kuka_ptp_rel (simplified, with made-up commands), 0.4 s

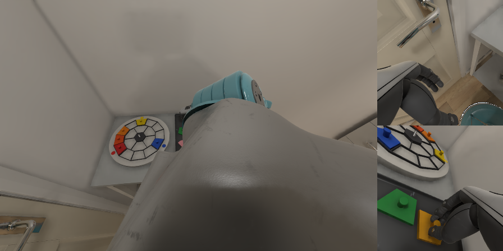R joints -37 43 30 82 82 -36 -42, 235 -593 29, 0 0 -100, 100 -7 0, 6, tips 15 34 125, 24 55 126, 7 55 126. L joints 13 18 -31 131 20 -113 63, 312 109 172, -37 -30 -88, -87 -22 44, 60, tips 15 -9 124, 21 -84 125, 4 -84 125. Torso joints 422. Base. Head -73 52. Camera 57 -72 672, 18 -59 -78, -96 -29 0

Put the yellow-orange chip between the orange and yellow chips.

R: PTP_REL {A1 -3.18, A2 0.94, A3 2.61, A4 4.03, A5 -1.29, A6 -1.01, A7 4.02}
R: GRIP(0.0)
R: SET_thumb({thumb_x 1.0, thumb_y 3.9, thumb_z -0.9})
R: SET_index({index_x -1.0, index_y -3.0, index_z -0.8})
R: SET_middle({middle_x 0.3, middle_y -3.7, middle_z -1.8})
L: GRIP(60.0)
